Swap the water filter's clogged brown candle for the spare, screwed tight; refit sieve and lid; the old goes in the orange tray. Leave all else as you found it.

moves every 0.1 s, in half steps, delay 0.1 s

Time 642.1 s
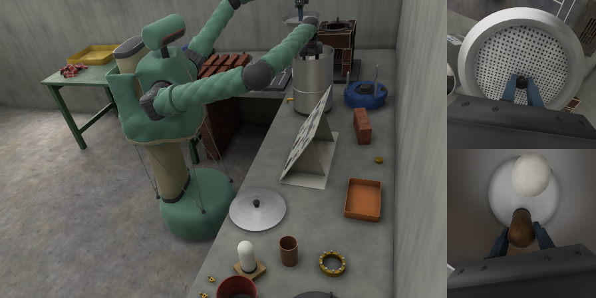C536 R585689650500600500600500507049e508638548 L591652737500600500528500596021e496625816

R498498494499384498500
R498498494499384498500
R498498494499384498500
R499498496499384498500
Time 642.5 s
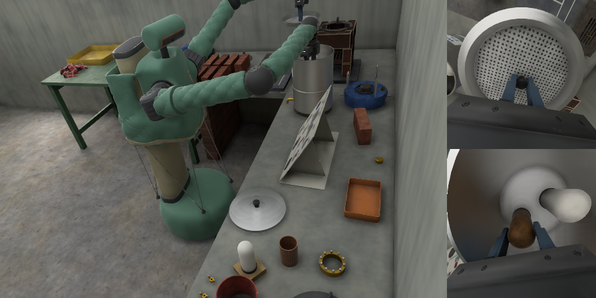C536 R584689650500600500553500585049e510645547 L591652737500600500528500596021e496625816

R499498496499384498500e512524513
R499498496499384498500
R499498496499382498500 L497496500
R499498496500410500500
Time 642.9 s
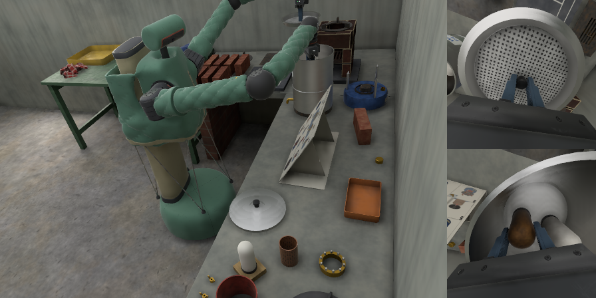C536 R584689650500600500482500598049e511648547 L591652737500600500528500596021e496625816

R500498497500454500500
hold
hold
R497498500
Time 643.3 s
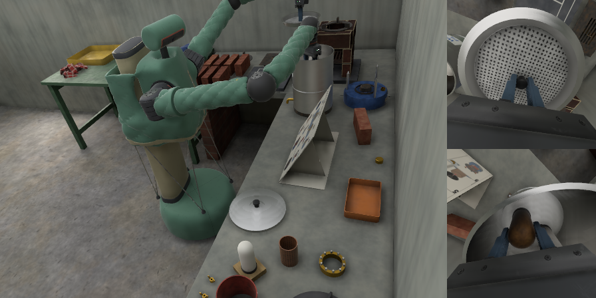C536 R584688650500600500453500588049e512650547 L591652737500600500528500596021e496625816

hold
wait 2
R497498500500500500510
hold
hold
